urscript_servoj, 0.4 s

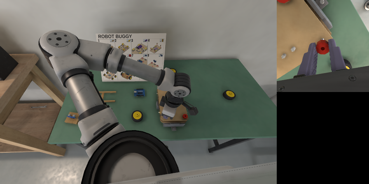R joints -33 106 96 144 85 73 -168, 470 -177 105, 0 0 -100, -85 52 0, 21. Torso joints 652. Base. Head -7 54. Camera 242 -9 633, 58 -7 -81, -13 -99 0
servoj([-0.5791, 1.8571, 1.6831, 2.5111, 1.4893, 1.2793, -2.9276])
rq_move(206)
set_torso([0.652])
set_base([0.000, 0.000, 0.0000])
set_head([-0.1284, 0.9484])

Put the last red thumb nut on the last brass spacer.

servoj([-0.5699, 1.8404, 1.7322, 2.5084, 1.5379, 1.2639, -2.9345])
rq_move(229)
set_base([0.000, 0.000, 0.0002])
